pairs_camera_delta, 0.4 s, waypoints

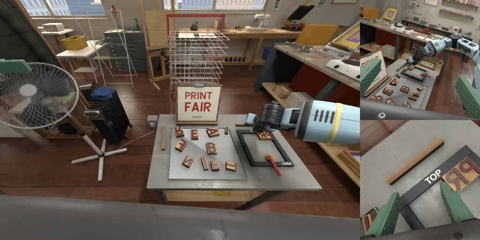R 378 33 619, 28 21 94, 89 31 -34, 58. L -277 -58 180, 95 -17 26, 30 68 -67, 110. Base. Camera 543, 0 -71 -71

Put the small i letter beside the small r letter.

R: position x=-28 y=-4 z=+3 rotation rx=-1.2 ry=-18.6 rz=-17.8 | L: position x=+0 y=+0 z=+0 | base forward=+0 left=+0 turn_left=+0.0
